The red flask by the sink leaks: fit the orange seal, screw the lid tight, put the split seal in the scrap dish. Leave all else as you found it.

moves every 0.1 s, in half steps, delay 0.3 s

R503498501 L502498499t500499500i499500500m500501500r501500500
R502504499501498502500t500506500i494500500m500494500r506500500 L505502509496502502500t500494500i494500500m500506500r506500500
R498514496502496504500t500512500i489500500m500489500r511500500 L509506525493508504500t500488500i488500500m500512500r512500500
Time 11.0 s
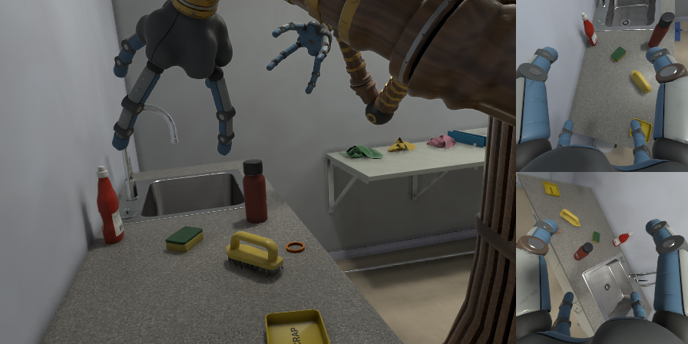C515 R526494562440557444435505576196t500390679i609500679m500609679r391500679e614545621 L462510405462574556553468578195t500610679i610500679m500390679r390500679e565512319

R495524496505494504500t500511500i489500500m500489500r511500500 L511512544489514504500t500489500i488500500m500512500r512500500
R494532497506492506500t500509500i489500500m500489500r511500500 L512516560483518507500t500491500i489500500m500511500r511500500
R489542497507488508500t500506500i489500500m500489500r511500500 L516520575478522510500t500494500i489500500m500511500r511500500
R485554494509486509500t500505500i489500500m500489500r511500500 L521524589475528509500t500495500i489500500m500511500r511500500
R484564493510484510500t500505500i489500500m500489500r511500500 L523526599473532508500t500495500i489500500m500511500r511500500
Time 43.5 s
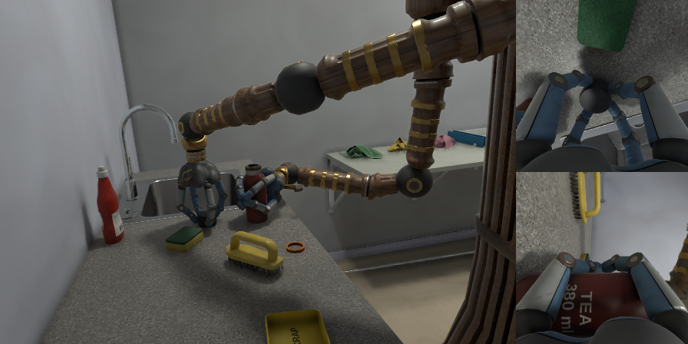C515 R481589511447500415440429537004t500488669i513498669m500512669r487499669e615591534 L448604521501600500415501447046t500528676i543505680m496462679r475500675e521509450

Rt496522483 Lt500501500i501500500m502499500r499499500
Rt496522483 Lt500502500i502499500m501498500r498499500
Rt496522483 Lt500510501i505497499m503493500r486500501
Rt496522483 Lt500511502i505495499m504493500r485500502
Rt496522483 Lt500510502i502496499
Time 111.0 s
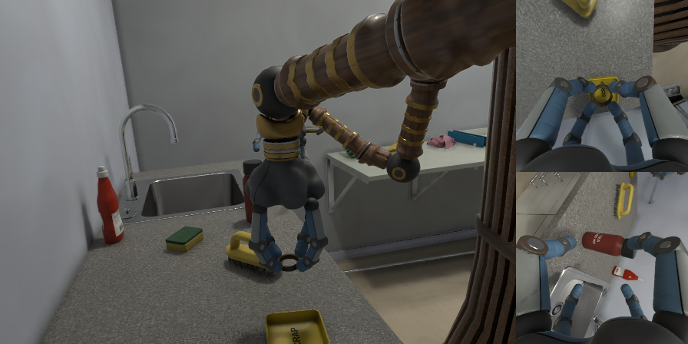C515 R507571554456553428420440505128t500426679i573500679m500573679r427500679e617588562 L506580392500600501567499575042t500531678i530500678m500470678r469500678e566484313

L503554489
L502534499500500500500t500499499
L502516504
hold
Lt500499500
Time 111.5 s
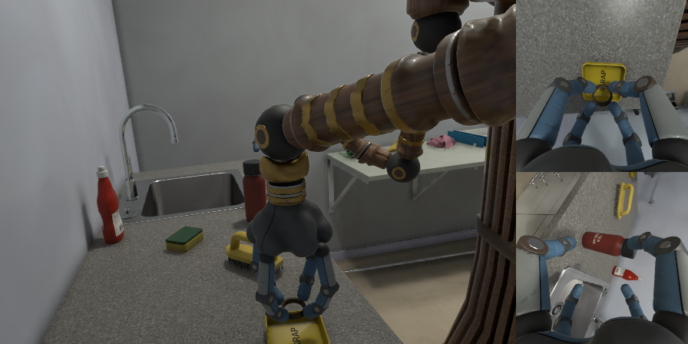C515 R507571554456554428420440505128t500426679i573500679m500573679r427500679e617588562 L506593385501600501563499578042t500531678i530500678m500470678r469500678e572492310

Lr502500499
hold
hold
hold
L501496502r501500500
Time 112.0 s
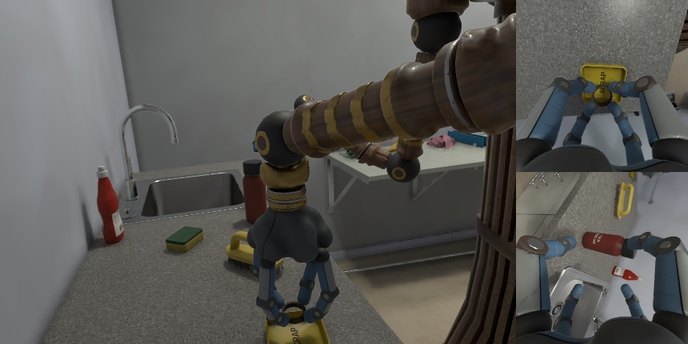C515 R507571554456553428420440505128t500426679i573500679m500573679r427500679e617588562 L506593385500600501563499578042t500531678i530500678m500470678r469500678e572492310

hold
hold
hold
L504508503498504501500
L506518503498508501500
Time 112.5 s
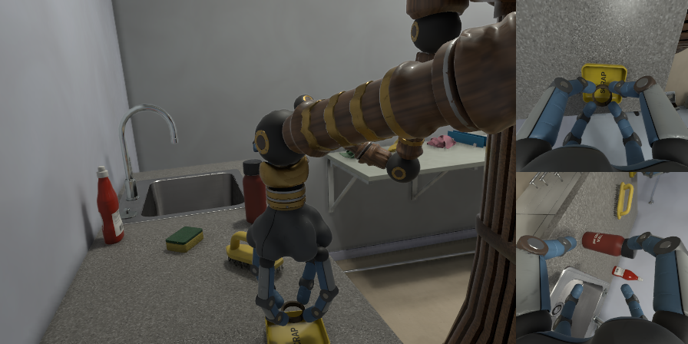C515 R507571554456553428420440505128t500426679i573500679m500573679r427500679e617588562 L506593385500600501563499578042t500531678i529500678m500470678r469500678e571492310

L507526505500510500500
L506530503500508500500
L505530504i499501500
L502528504500502500500
L503526501
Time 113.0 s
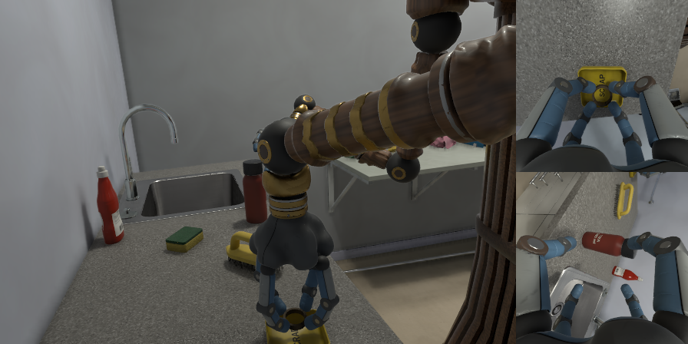C515 R507571554456553428420440505128t500426679i573500679m500573679r427500679e617588562 L506599386500600500567500574042t500531678i530500678m500470678r469500678e571494311

L503522501i499500500m501501500
L503512501m500501500r501500500
Lt500501500i501500500m500499500r499500500
Lt500502500m500499500r498500500
Lt500503500i502500500m500498500r497500500
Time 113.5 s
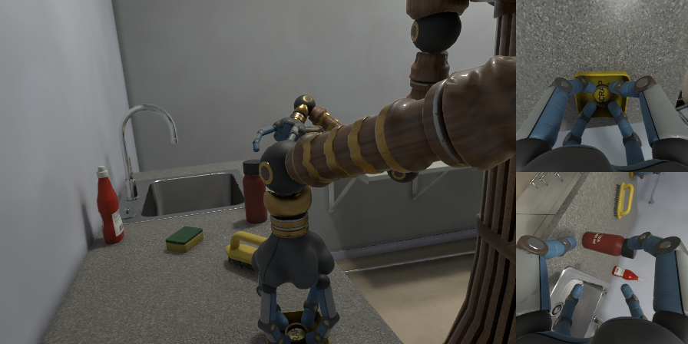C515 R507571554456553428420440505128t500426679i573500679m500573679r427500679e617588562 L506605386501600500568500573042t500531678i530501679m500469678r469500678e570498312

Lt500503500i503500500m500497500r497500500
Lr497500500
Lt500502500i504500500m500497500
hold
Li503499500m500498500r499500500
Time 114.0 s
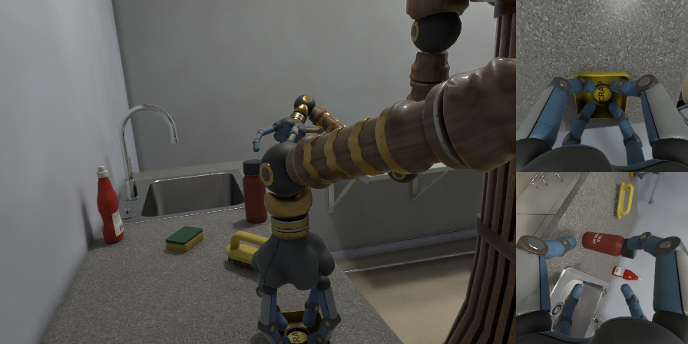C515 R507571554456553428420440505128t500426679i573500679m500573679r427500679e617588562 L507605386500600500568500573048t500535678i533501679m500467678r466500678e570498312

Lt500501501m500498501r499500501
hold
hold
L503488501e502500499
L503474501e502496499
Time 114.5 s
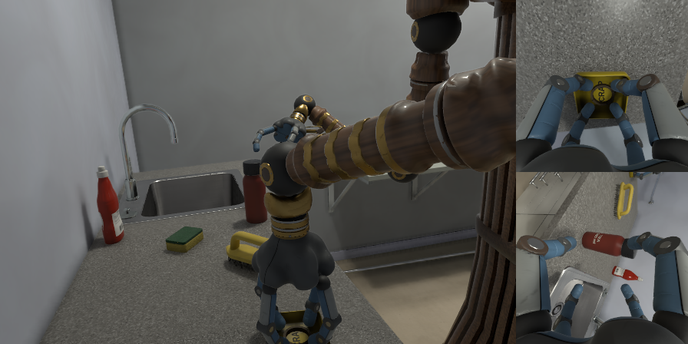C515 R507571554456553428420440505128t500426679i573500679m500573679r427500679e617588562 L507605386500600500568500573053t500537679i536500679m500463679r463500679e570498312

L501460502
L501450502498500501500
L504440507496500502500
L504434516494500506500t500502500i503500501m500498500r498500500
L506438528485500510500t500508500i508500501m500492500r492500500
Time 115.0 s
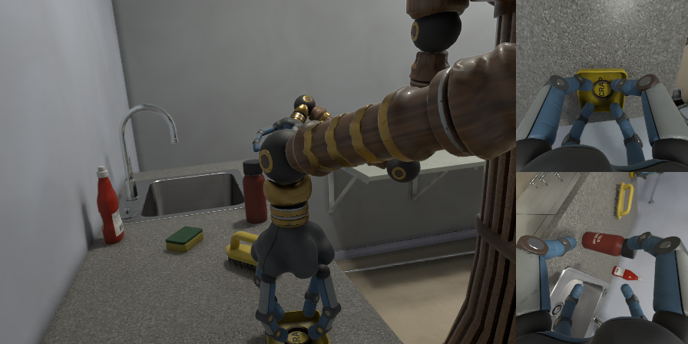C515 R507571554456553428420440505128t500426679i573500679m500573679r427500679e617587562 L507597386500600500568500573054t500537679i536500679m500463679r463500679e571494311

L510444540477500517500t500513500i513500500m500487500r487500500
L512448546474500519500
L511450549474500519500e428472547
L511452549474500519500e422478554
L511454544474500519500
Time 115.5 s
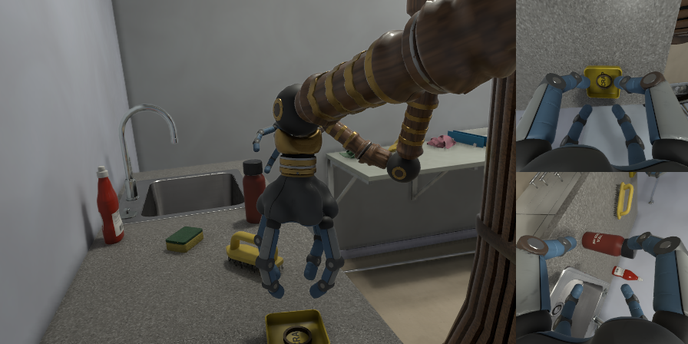C515 R507571554456553428420440505128t500426679i573500679m500573679r427500679e617587562 L508580395486597482566523571078t500549679i548500679m500452679r452500679e561482316

L510460538477500517500
L510468531482500512500
L508476523487500509500
L506484515490500508500
L504492507
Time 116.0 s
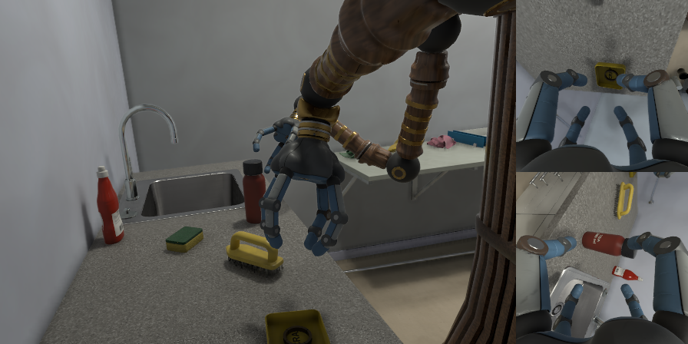C515 R507571555456553428420440505128t500426679i573500679m500573679r427500679e617587562 L509570404473589464561545565080t500550679i550500679m500450679r450500679e542476331

L501496502498500501500
L502498499
hold
hold
hold
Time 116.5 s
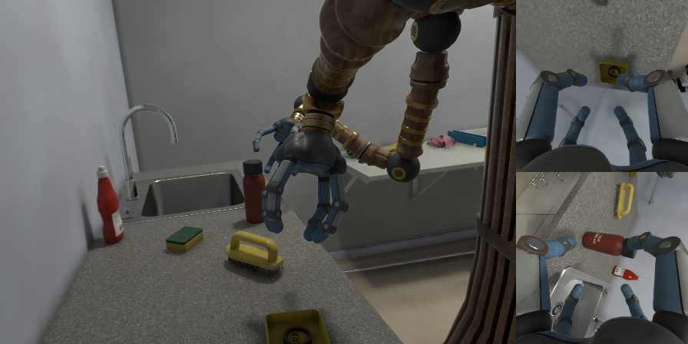C515 R507571554456553428420440505128t500426679i573500679m500573679r427500679e617587562 L510567406470587460560550563080t500550679i550500679m500450679r450500679e538475335

L504500498
hold
hold
L502500499
hold
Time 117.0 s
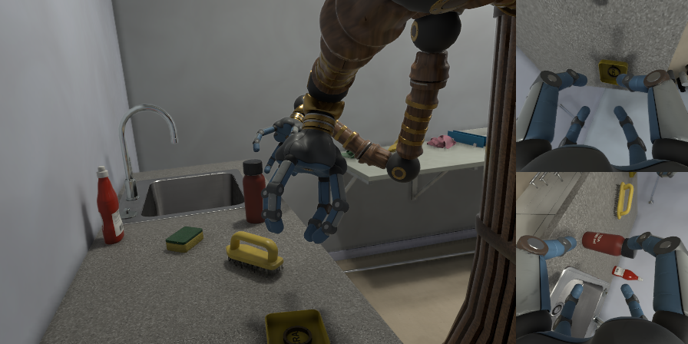C515 R507571555456553428420440505128t500426679i573500679m500573679r427500679e617587562 L510568406470587460560550563080t500550679i550500679m500450679r450500679e538475335

hold
hold
hold
hold
hold
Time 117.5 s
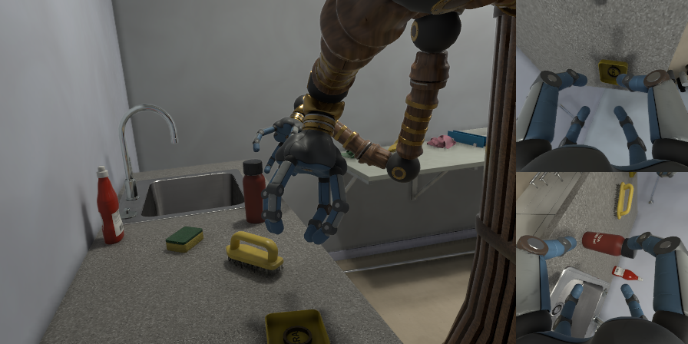C515 R507571554456553428420440505128t500426679i573500679m500573679r427500679e617587562 L510568406470587460560550563080t500550679i550500679m500450679r450500679e538475335

hold
hold
hold
hold
hold
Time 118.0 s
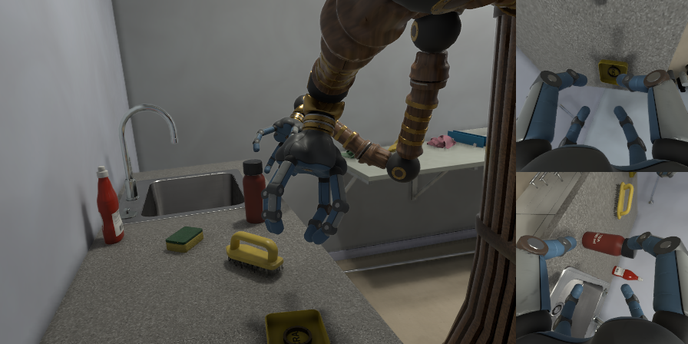C515 R507571554456553428420440505128t500426679i573500679m500573679r427500679e617587562 L510568406470587460560550563080t500550679i550500679m500450679r450500679e538475335

hold
hold
hold
hold
hold
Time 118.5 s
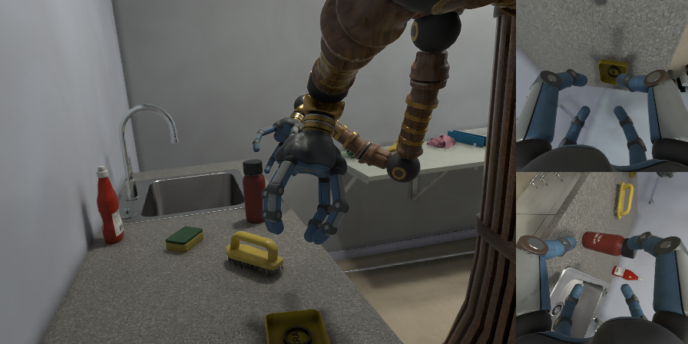C515 R507571554456553428420440505128t500426679i573500679m500573679r427500679e617587562 L510568406470587460560550563080t500550679i550500679m500450679r450500679e538475335

done
